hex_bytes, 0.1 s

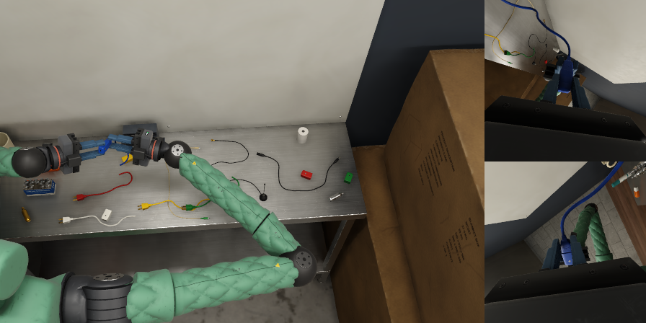R -386 1275 868, -98 -12 15, -17 92 -37, 20. L -413 1255 832, 80 36 49, 17 -91 39, 24. Camera 1624, 1 85 53, 100 -2 0

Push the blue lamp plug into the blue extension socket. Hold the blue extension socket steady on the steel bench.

800800800800800800948800800800800800800FFC
